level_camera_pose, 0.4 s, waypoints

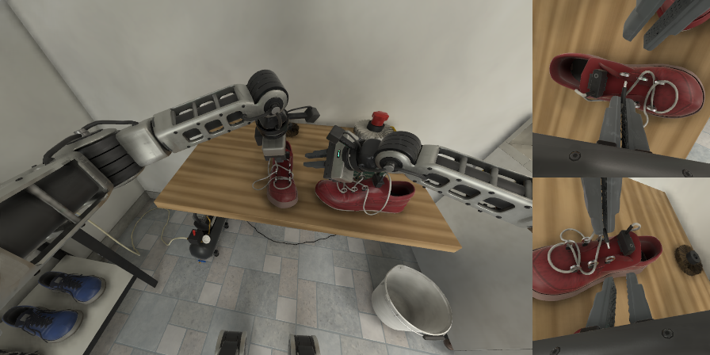R 121 318 387, -57 57 59, 20 -60 77, 15. L 37 311 394, 17 93 33, -6 35 -94, 4. Base. Camera 432, 0 71 71, 100 0 0
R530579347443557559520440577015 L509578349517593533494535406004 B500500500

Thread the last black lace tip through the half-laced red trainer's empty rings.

R531580347445557561521438576015 L509581350508594535493535407000
